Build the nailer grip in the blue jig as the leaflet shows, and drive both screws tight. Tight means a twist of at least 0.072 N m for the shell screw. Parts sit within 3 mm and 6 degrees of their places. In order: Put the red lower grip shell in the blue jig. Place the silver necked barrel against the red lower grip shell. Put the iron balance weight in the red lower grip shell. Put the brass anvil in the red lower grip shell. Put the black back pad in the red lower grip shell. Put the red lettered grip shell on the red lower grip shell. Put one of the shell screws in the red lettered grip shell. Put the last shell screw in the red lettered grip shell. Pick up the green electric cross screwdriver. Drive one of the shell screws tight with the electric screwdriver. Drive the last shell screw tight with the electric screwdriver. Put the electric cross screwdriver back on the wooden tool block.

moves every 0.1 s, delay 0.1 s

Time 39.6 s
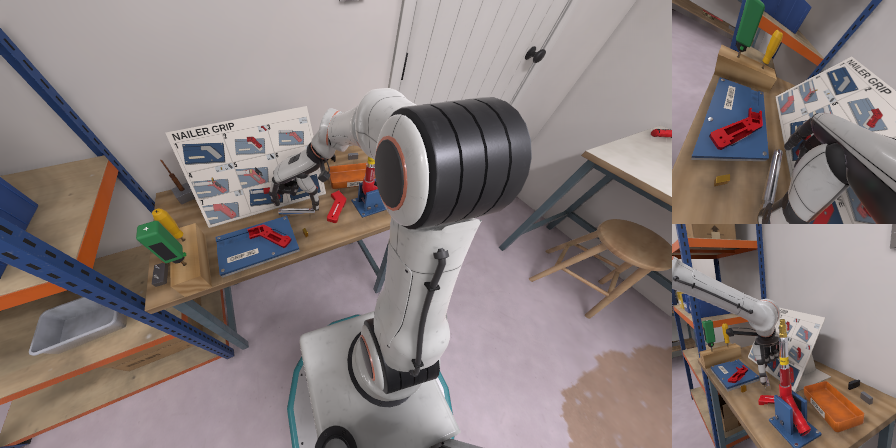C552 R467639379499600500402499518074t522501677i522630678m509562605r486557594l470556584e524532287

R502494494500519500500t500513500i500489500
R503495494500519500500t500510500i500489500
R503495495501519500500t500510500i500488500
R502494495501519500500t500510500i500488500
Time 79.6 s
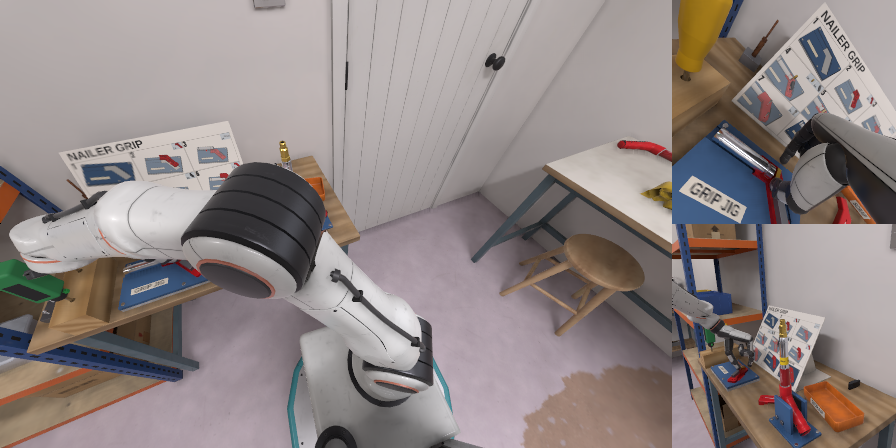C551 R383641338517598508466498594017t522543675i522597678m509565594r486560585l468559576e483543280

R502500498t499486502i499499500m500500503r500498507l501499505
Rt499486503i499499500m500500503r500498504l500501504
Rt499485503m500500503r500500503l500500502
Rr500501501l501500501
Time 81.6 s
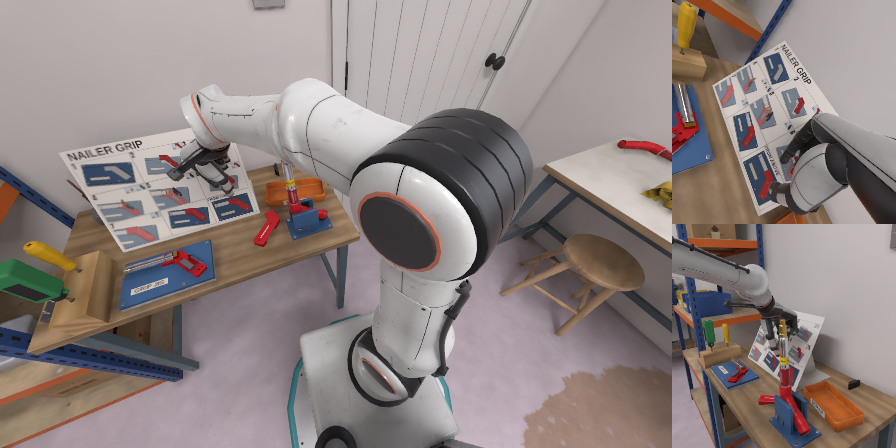C551 R418617377503599514415495553019t521538677i521595678m509562605r486557594l470556584e518536282

R530480529501485501500
R531482532501483501500
R529488534502482501500
R526493535502483501500
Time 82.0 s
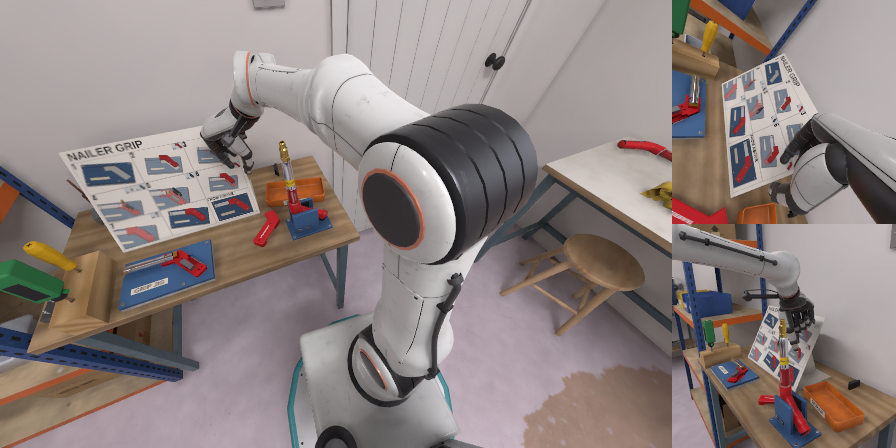C551 R430609390498599517406492532019t521538677i521595678m509562605r486557594l470556584e519536286

R522501537502483500500
R518507537502483500500
R514516538502483500500
R510523539502483500500
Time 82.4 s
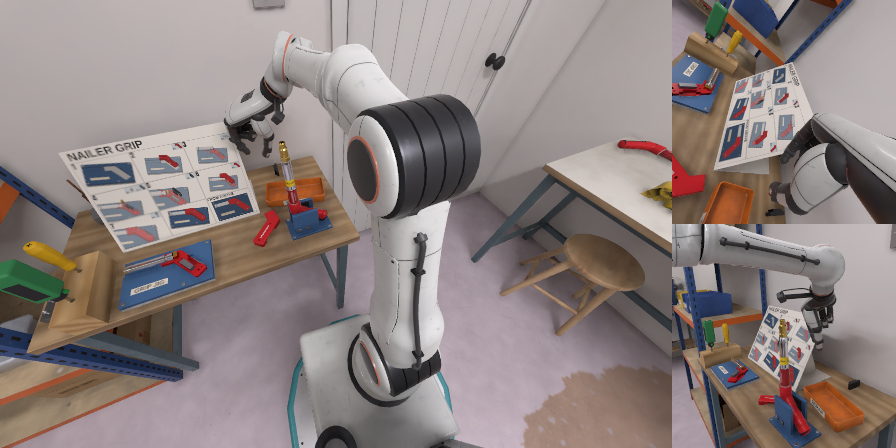C551 R439608406492598519401490506019t521538677i521595678m509562605r486557594l470556584e516540301

R505530539502484499500
R502536539503485499500
R498539536503486500500
R496540534503487500500
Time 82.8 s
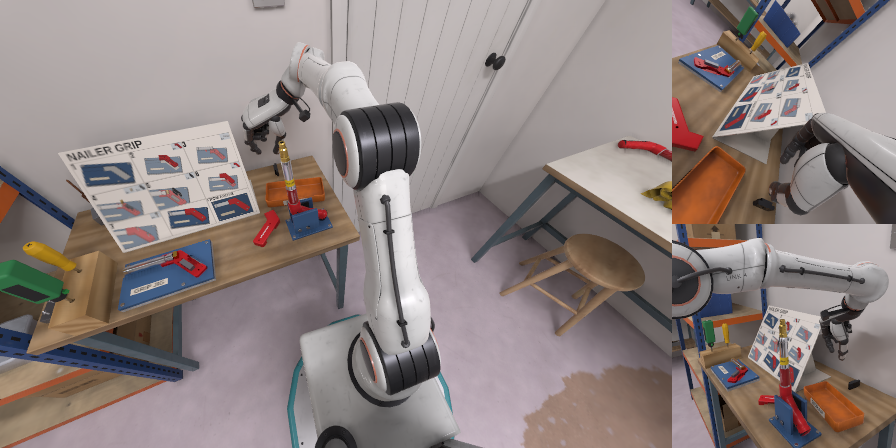C551 R441620423488597520402491481019t521538677i521595678m509562605r486557594l470556584e512552323

R495536528503490500500
R495530523503492500500
R496523518503493500500
R497519515502495500500
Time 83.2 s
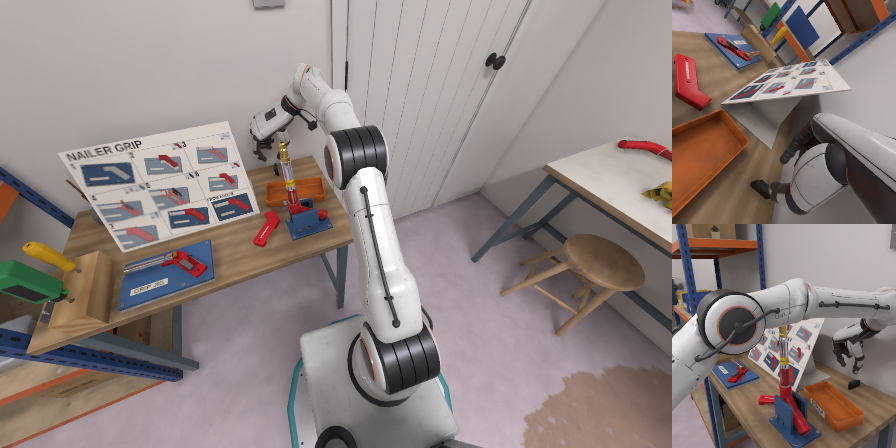C551 R439636436484597521407493464019t521538677i521595678m509562605r486557594l470556584e507570340

R499512509502497500500
hold
hold
hold
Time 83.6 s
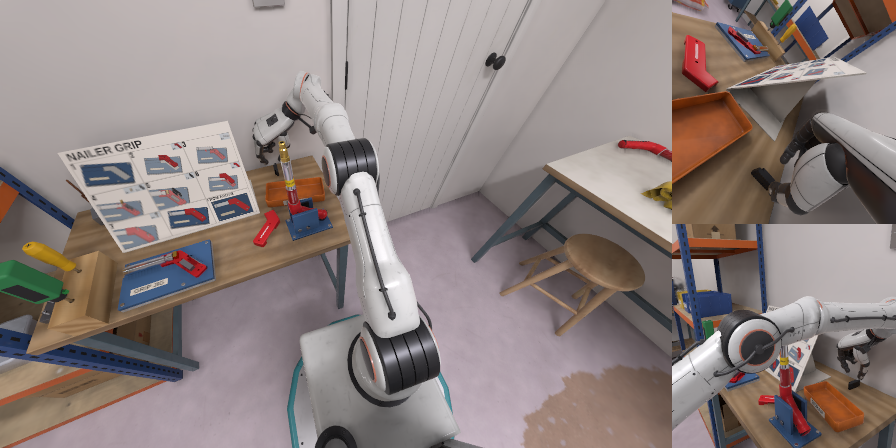C551 R438641440483596522409494459019t521538677i521595678m509562605r486557594l470556584e506578345

hold
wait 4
R500498499
hold
hold
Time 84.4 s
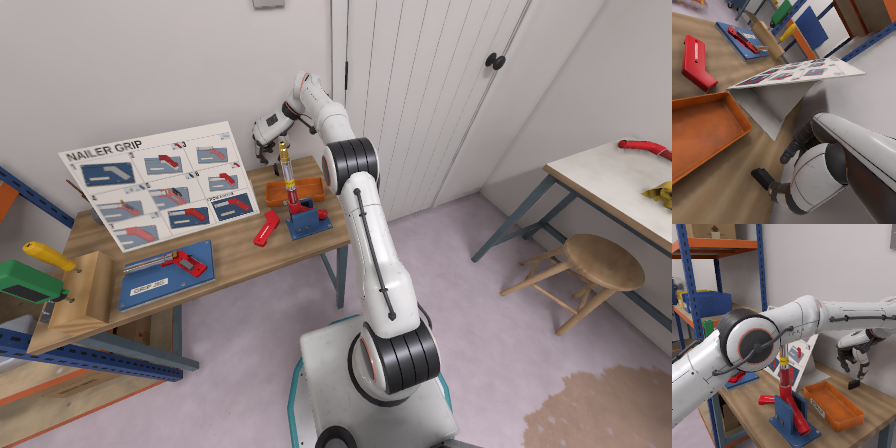C551 R438641440483596522409494459019t521538677i521595678m509562605r486557594l470556584e506578345

hold
R500503499500503501500
R500507499499506501500
R501511499499507500500
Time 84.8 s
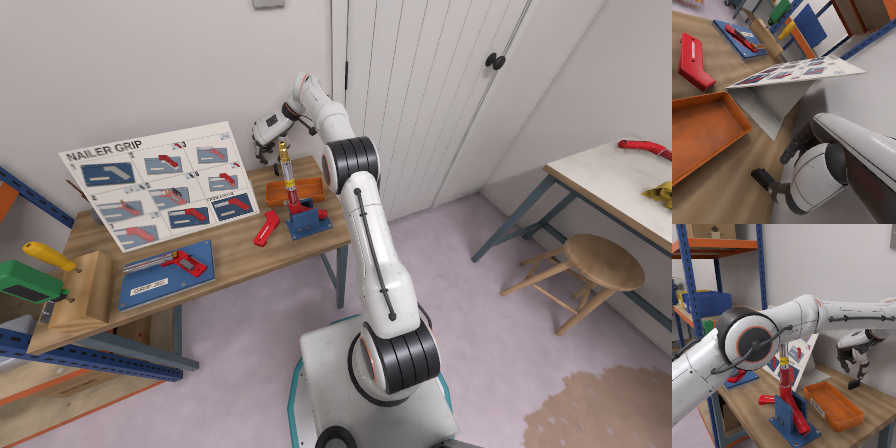C551 R438642440484596522408493462019t521538677i521595678m509562605r486557594l470556584e506577344

R501515500500506500500
R501516499
R501513499
R501510499
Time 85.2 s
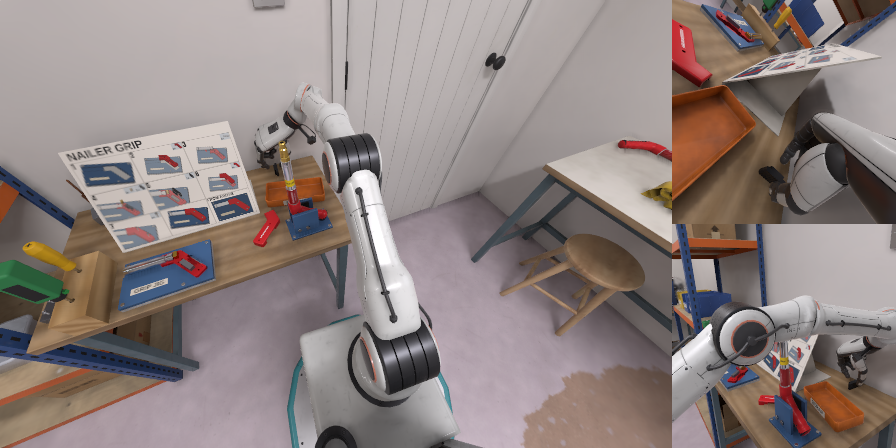C551 R438649440485596523405493468019t521538677i521595678m509562605r486557594l470556584e507574343

R501508499
R500504499
hold
hold
